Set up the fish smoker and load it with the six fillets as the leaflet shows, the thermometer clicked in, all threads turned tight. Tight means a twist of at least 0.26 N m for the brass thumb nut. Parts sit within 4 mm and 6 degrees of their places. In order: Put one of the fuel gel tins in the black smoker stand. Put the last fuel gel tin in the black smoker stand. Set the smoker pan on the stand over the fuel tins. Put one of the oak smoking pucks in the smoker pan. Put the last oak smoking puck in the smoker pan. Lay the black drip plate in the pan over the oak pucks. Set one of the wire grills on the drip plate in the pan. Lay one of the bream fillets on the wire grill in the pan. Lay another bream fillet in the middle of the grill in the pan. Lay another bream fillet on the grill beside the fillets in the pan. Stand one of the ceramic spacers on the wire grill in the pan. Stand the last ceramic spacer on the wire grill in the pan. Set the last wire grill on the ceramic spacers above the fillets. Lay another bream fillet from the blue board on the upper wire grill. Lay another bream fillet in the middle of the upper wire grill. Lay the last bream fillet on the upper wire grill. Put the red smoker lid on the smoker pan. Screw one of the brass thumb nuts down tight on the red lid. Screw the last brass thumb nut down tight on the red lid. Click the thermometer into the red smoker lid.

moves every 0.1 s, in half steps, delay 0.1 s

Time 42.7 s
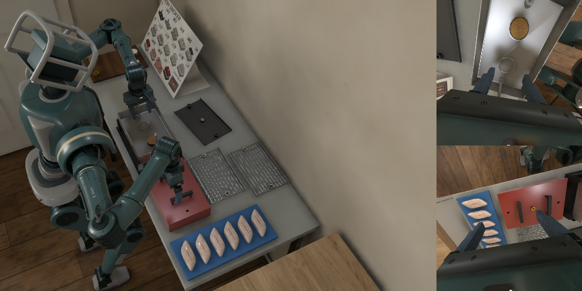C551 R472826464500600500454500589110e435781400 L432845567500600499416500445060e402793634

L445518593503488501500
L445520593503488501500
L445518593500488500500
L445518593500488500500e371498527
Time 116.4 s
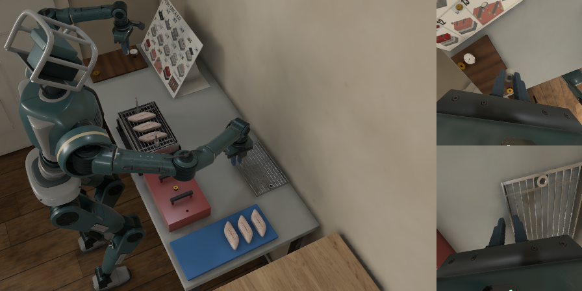C551 R533873528500600500589500546018e483805473 L409840655500600501472501404018e334793648

L526486398498530501500e538498509
L527484400498530501500e546496508
L527482400500532500500e555494505
L527484400500532500500e563494504
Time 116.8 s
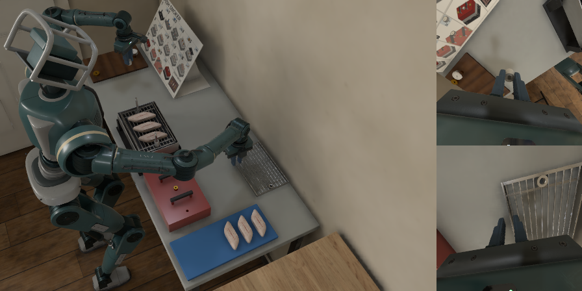C551 R533873528500600500589500546018e483805474 L415836633500600500451500413018e342792650

L526484398498530501500e572494503
L526484398498530501500e580488498
L526484398500530500500
L527484400499530498500
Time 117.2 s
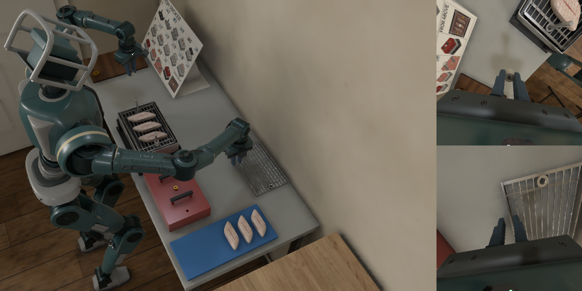C551 R533873528500600500589500546018e483805473 L421832610499600501431500427018e358790650

L527482400497530499500
L524484405498528501500
L523486414500526500500
L518490434500520500500
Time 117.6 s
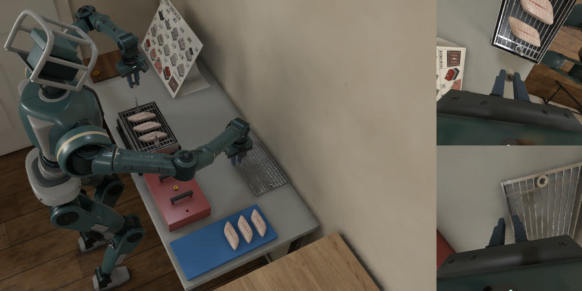C551 R533873528500600500589500546018e483805473 L426829589500600501417500445018e379787646

L511492455498514501500
L505496479
hold
hold
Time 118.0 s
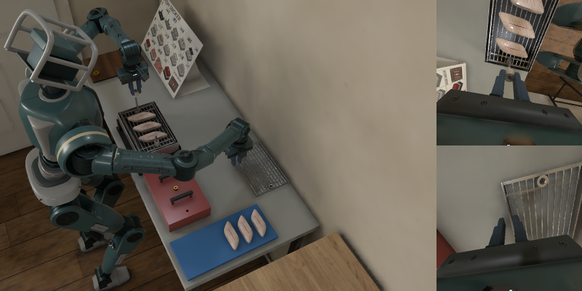C551 R533873528500600500589500546018e483805473 L429827578499600501411500454018e390786641

hold
L498508505
L496518508
L495522508e488506507
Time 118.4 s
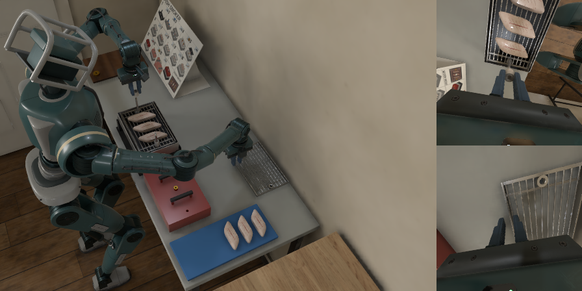C551 R533873528500600500589500546018e483805473 L428828579499600500411500454018e390786642

L495524508
L498522505
L499520503
L500520500
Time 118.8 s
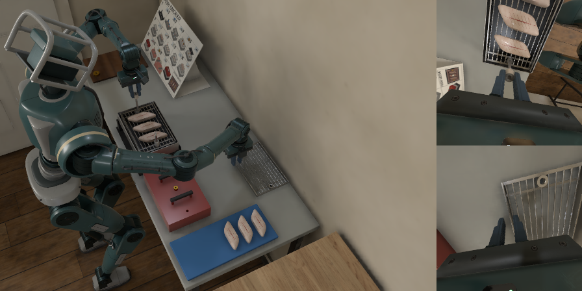C551 R533873528500600500589500546018e483805473 L428833580499600500411499454018e387788643

L500520500
L500520500
L500518500
L500510500
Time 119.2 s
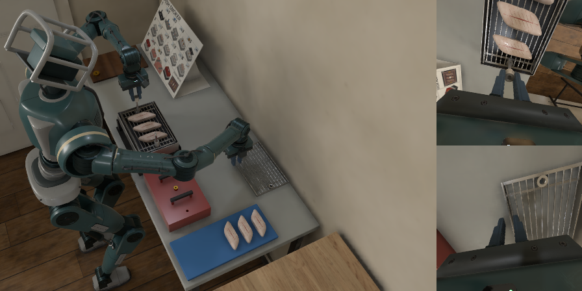C551 R533873528500600500589500546018e483805473 L428838580499600500411499454018e387791643

L500504500
hold
hold
L500516500
L500532500
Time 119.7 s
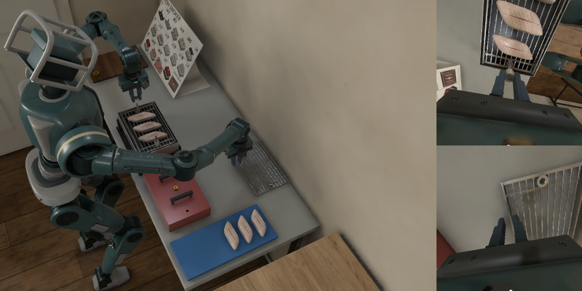C551 R533873528500600500589500546018e483805473 L428839580499600500411499454018e387792643

L501544502
L501548502
L500542500
L500530500
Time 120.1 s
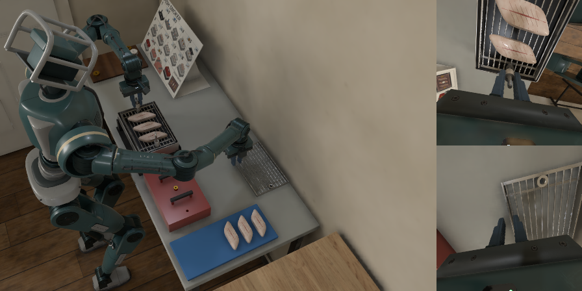C551 R533873528500600500589500546018e483805473 L428847580499600500411499454018e387796643

L500516500
L500506500502500499511
L500504500
hold
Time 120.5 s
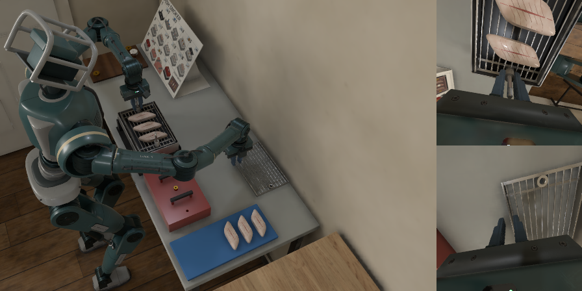C551 R533873528500600500589500546018e483805473 L427851580500600501411500454021e386798643

hold
hold
hold
R502510499 L500474500
R506520498 L496448506498498501500
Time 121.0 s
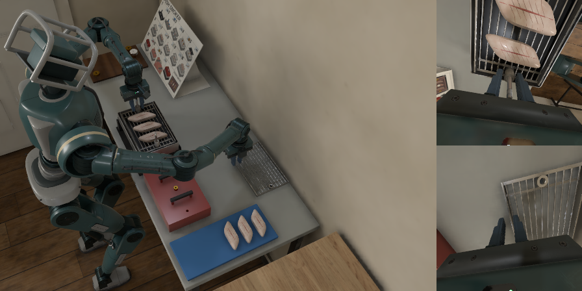C551 R533873528500600500589500546018e483805473 L427852580500600501411500454029e387799643

R504524499 L481438529498488501500e464462518
R501520502500500500482 L464442552500478500515
R501510502 L450470572500470500500
R500504500 L442502584500466500500
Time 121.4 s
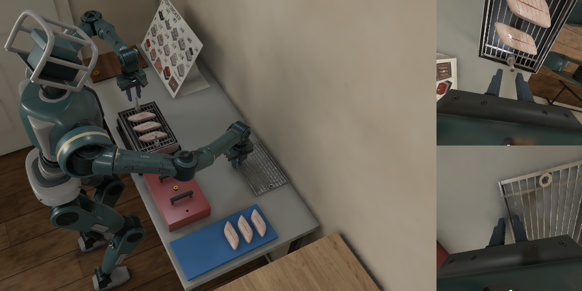C551 R534878528500600500589500546018e483808475 L423840586500600500416500446030e379792646

L439522587500464500500
L440528584500464500500
L440530584500464500500
L438530585503464501500
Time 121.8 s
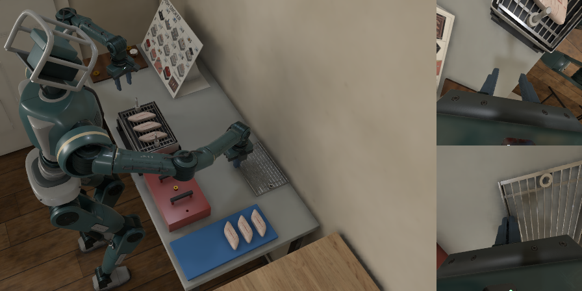C551 R534878528500600500589500546003e483808475 L411843605500600500433500426044e351794650

L437530583503466501500
L435530582500466500500
L435530582500464500500
L435530582501464502500
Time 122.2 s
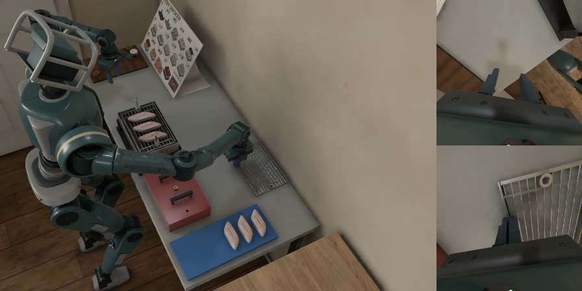C551 R534878528500600500589500546002e483808475 L397849623500600500455500410044e324793645

R500500500 L434530580501464502500
L433532578502464499500e436492460
L435534578502466499500
L437538577500466500500
